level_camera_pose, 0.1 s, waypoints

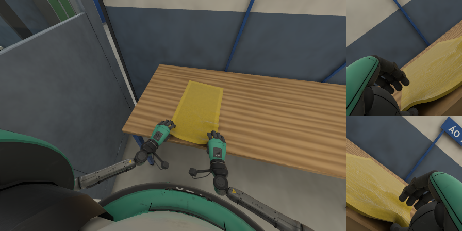R 181 555 264, 9 72 68, 10 -69 72, 39, tips 15 21 124, 21 74 125, 4 75 125, -12 75 121, -28 77 109. L -15 555 321, 36 73 58, -39 69 -61, 38, tips 15 -21 124, 21 -74 126, 4 -74 125, -12 -75 121, -28 -77 109. Base. Head 12 50. Camera 586, -1 79 61, 100 1 0
R545639316509572568510431572039t500500500i500500500m500500500r500500500l500500500 L496639330536573558461569439038t500500500i500500500m500500500r500500500l500500500 B500500500 E500500

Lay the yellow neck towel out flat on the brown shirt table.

R545639313509576564510435576060t499478501i500501500 L495639328535577554459564435061t499523500i500499500m500500501 E503499
